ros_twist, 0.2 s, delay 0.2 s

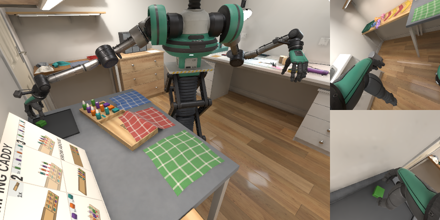R 140 -888 62, 9 -5 -99, -47 -88 0, 50, tips 15 14 124, 24 79 125, 7 79 125, -10 40 66, -22 39 60. L 240 502 215, 0 0 -100, -94 34 0, 96, tips 15 12 123, 21 -106 124, 4 -106 125, -13 -107 122, -28 -104 102. Base. Camera 940 -320 512, -84 14 -52, 18 98 -2

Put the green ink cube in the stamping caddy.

right_twist: {linear: {x: -0.001, y: -0.003, z: -0.077}, angular: {x: 0.00, y: 0.00, z: 0.00}}
right_gripper: {position: 0.050}
right_thumb: {thumb_x: 0.000, thumb_y: 0.000, thumb_z: 0.000}
right_index: {index_x: 0.000, index_y: 0.000, index_z: 0.000}
right_middle: {middle_x: 0.000, middle_y: 0.000, middle_z: 0.000}
right_ring: {ring_x: 0.000, ring_y: 0.000, ring_z: 0.000}
right_little: {little_x: 0.000, little_y: 0.000, little_z: 0.000}
left_twist: {linear: {x: 0.000, y: 0.001, z: -0.079}, angular: {x: 0.00, y: 0.00, z: 0.00}}
left_gripper: {position: 0.096}
left_thumb: {thumb_x: 0.000, thumb_y: 0.000, thumb_z: 0.000}
left_index: {index_x: 0.000, index_y: 0.000, index_z: 0.000}
left_middle: {middle_x: 0.000, middle_y: 0.000, middle_z: 0.000}
left_ring: {ring_x: 0.000, ring_y: 0.000, ring_z: 0.000}
left_little: {little_x: 0.000, little_y: 0.000, little_z: 0.000}
cmd_vel: {linear: {x: 0.000, y: 0.000}, angular: {z: 0.00}}
